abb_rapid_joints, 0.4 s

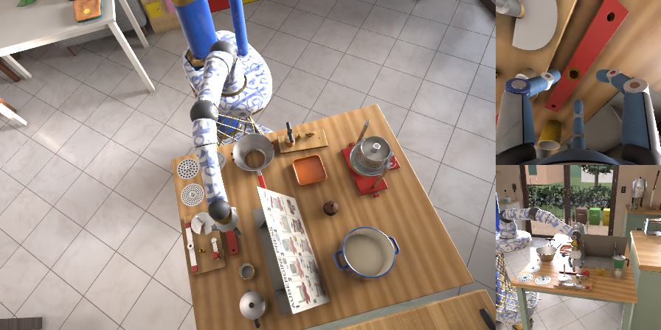R joints 42 74 23 49 -25 62 -94, 585 -337 47, -1 0 -100, 31 95 0, 63, tips 0 -40 147, 34 20 147, -34 20 147. Torso joints 562. Base. Camera 945 -326 1264, -41 14 -90, 53 84 -11
MoveAbsJ [41.9,73.5,23.0,49.2,-25.4,61.9,-94.0], vmax, fine, tool0;
g_MoveTo 62.8;
Set_thumb [0.0,-39.7,146.7];
Set_index [34.0,19.7,146.8];
Set_middle [-33.9,19.6,146.8];
Set_torso [561.6];
Set_base [0.0,0.0,0.0];

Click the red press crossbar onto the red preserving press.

MoveAbsJ [41.4,76.1,21.9,48.9,-25.9,59.5,-92.9], vmax, fine, tool0;
g_MoveTo 54.0;
Set_thumb [0.0,-33.7,146.7];
Set_index [29.1,16.8,146.8];
Set_middle [-28.4,16.6,146.8];
Set_base [0.0,0.1,0.0];
